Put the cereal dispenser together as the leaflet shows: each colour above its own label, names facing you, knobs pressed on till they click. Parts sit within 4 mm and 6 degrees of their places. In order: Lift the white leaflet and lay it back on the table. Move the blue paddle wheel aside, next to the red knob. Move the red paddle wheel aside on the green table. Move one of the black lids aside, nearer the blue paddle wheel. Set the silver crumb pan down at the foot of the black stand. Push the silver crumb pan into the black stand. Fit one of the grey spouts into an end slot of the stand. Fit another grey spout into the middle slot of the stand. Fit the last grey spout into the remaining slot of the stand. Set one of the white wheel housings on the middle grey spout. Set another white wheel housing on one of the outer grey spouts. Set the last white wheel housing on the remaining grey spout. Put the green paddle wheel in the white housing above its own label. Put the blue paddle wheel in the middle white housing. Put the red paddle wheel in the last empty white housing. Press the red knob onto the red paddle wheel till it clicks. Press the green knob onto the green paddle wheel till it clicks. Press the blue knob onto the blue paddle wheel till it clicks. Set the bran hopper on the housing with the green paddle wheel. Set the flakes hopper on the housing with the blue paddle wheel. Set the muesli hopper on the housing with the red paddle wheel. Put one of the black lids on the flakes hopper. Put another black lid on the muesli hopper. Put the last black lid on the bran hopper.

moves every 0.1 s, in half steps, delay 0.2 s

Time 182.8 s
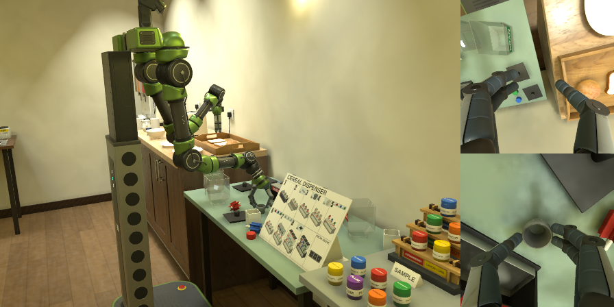C512 R530676747499600500407499536043t500469645i512530646m488529646e448603700 L476598872500600500490500600059t500538645i512462646m488462647e423597815

R500452500500502500500
R508422500501508502500
R518400503501516504500
R529384508502522507500
R540380513502528507500t500514496i500487497m500487497
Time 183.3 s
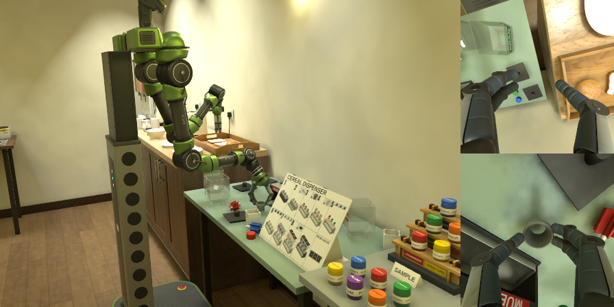C512 R531669747499600501407499538038t500473644i512528646m488528646e448603701 L476598872500600500490500600059t500538645i512462646m488462647e423597815

R550380522502530507500t500509498i500491498m500491498
R549398524501528504500t500492507i500503504m500503504
R534432518t500491508i500504505m500504505
Rt500493506i500503504m500503504
Rt500501502i500498501m500498501
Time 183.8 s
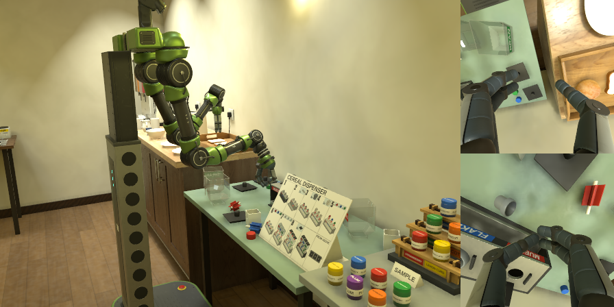C512 R540646751495600502416495554008t500487644i512513645m488513645e458600708 L476598872500600500490500600059t500538645i512462646m488462647e423597815

Rt500504500i500495500m500495500
Rt500505500i500495500m500495500
Rt500505500i500495500m500495500
Rt500505500i500495500m500495500
R498492499t500503500i500498500m500498500e502492501 L498492499e502492501
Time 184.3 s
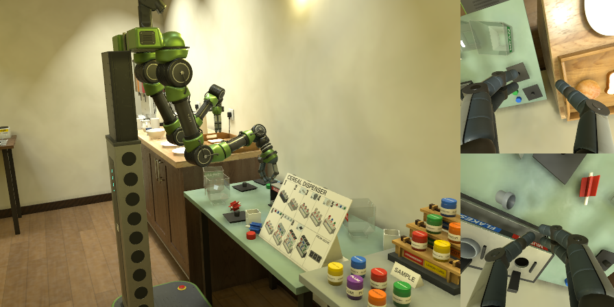C512 R540644751495600502417495556002t500490645i512509647m488509647e459600709 L476598872500600500490500600059t500538645i512462646m488462647e422597815

R498476499t500508496i500493497m500493497e502478501 L499476498e502478501
R499458498t500516492i500487494m500487494e502460501 L499458498e502460501
R499446498t500519489i500484492m500484492e502448501 L499446498e502448501
R499446498t500513493i500489495m500489495e502444501 L499444498e500444500
R499458498t500506497i500494498m500494498e502454501 L499456498e500456500
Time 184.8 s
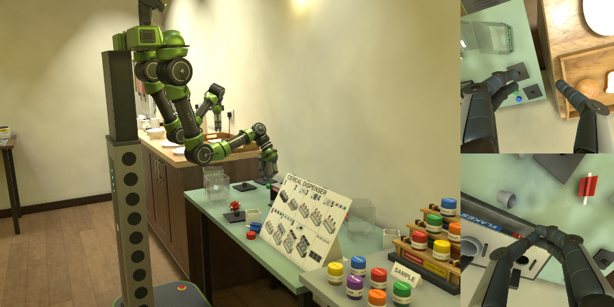C512 R540641751495600502417495556000t500497643i512503645m488503645e459596709 L476595872500600500490500600059t500538645i512462646m488462647e423592815

Rt500499500i500500501m500500501
Rt500498501i500501500m500501500 L498490499
L498496499
hold
hold
